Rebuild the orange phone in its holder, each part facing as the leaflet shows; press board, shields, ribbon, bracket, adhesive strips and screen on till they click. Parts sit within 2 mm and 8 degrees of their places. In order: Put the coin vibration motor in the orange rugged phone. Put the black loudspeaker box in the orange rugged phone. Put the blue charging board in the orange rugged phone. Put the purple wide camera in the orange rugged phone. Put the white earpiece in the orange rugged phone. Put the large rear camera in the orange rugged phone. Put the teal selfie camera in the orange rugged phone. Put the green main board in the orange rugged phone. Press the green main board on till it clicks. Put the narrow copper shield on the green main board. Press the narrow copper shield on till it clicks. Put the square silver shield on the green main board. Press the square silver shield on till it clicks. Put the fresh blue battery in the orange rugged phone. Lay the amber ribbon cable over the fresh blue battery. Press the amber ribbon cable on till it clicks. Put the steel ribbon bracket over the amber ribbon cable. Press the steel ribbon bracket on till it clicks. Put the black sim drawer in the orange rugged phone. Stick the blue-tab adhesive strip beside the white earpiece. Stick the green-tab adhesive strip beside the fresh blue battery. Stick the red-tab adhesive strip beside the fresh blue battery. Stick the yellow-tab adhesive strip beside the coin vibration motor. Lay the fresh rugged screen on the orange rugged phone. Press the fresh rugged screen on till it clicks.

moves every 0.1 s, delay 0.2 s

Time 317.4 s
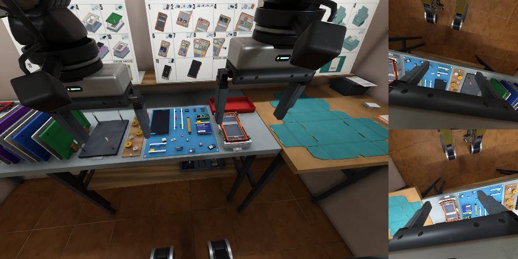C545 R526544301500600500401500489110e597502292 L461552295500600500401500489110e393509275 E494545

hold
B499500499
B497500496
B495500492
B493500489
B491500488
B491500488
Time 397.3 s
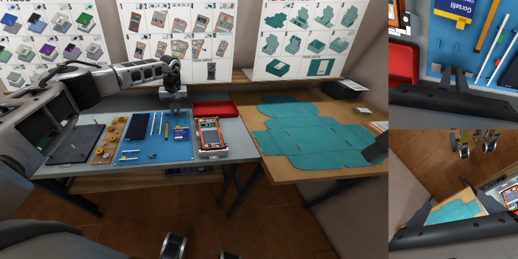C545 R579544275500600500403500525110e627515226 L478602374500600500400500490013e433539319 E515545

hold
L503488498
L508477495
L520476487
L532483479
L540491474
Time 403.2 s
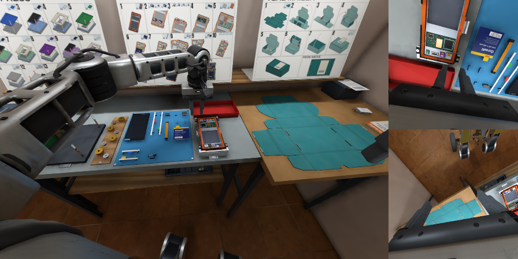C545 R579544275500600500403500525110e627515226 L500591365500600500400500490028e444534320 E515545

L478511520500499500500
L487513512
L495512505
L498508502
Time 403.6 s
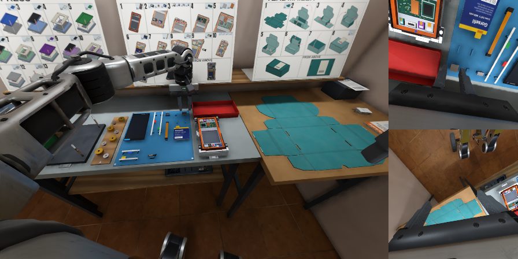C545 R579544275500600500403500525110e627515226 L488595375500600499401500489028e442535320 E515545

hold
hold
hold
hold
hold
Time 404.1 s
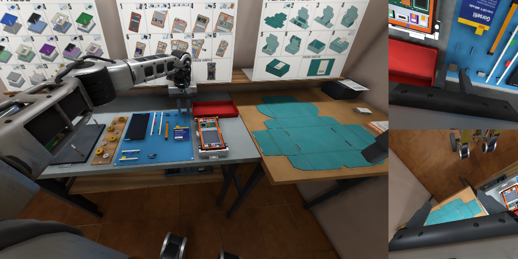C545 R579544275500600500403500525110e627515226 L487598376500600500401500489028e442537320 E515545

hold
L500504500
L500508499500501500500
L501508499
L500506500
L500505500
hold
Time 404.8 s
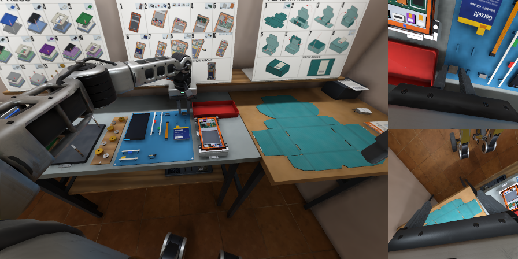C545 R579544275500600500403500525110e627515226 L487600375500600500400500490028e442538320 E515545

L500501500
hold
hold
L500500500500500500497
hold
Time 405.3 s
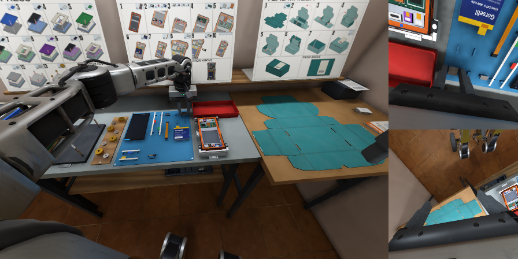C545 R579544275500600500403500525110e627515227 L487601375500600500400500490028e442539320 E515545

L500500500500500500497
hold
L500500500500500500497
hold
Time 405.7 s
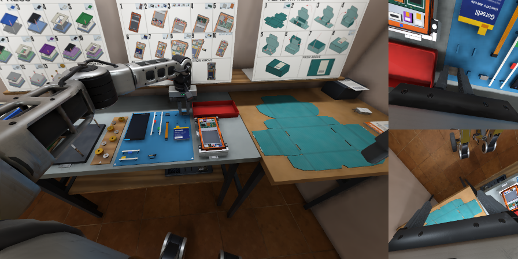C545 R579544275500600500403500525110e627515226 L487601375500600500400500490022e442539320 E515545

hold
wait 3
L502488497
L506476493500500502500
L516476481500500504500
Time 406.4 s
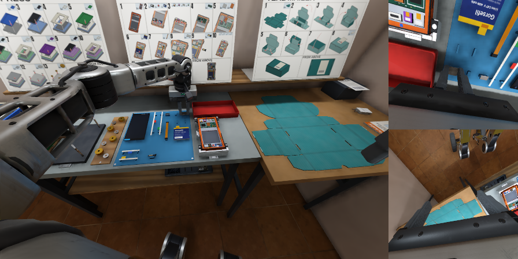C545 R579544275500600500403500525110e627515226 L487601375500600500400500490022e442539320 E515545

L525483470500500505500
L529492464500500506500
L531498463499501506500
L527500467499501505500
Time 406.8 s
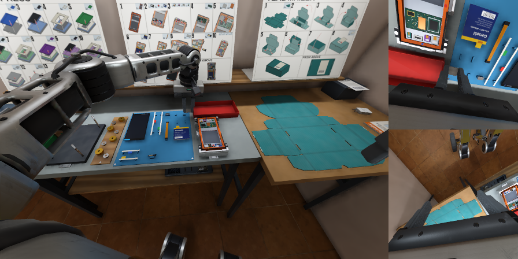C545 R579544275500600500403500525110e626515226 L494592368495600500401495490022e443534320 E515545

L522501473500500504500
L516503481
L510505489
L504504495
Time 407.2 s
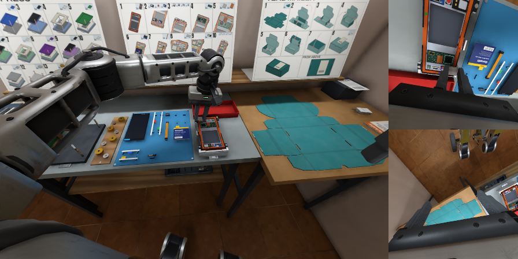C545 R579544275500600500403500525110e626515227 L506592353487599500401487491022e449533320 E515545

hold
hold
L500500500
hold
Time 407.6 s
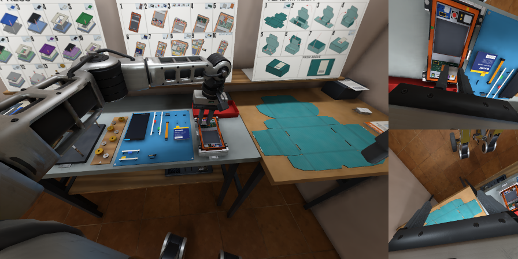C545 R579544275500600500403500525110e627515227 L509593350487599500401487491022e451534320 E515545

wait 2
L500502500499500501500
L500503500
L500504500499500501500
L500503500
hold
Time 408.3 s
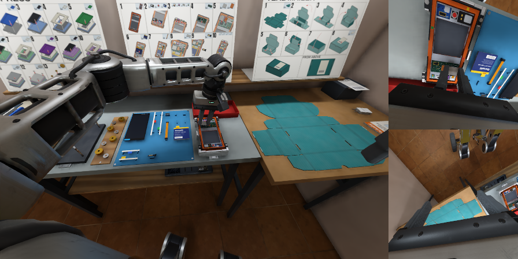C545 R579544275500600500403500525110e626515226 L509594350486599499401486491022e451534320 E515545

hold
hold
L500500500500500500503
hold
hold
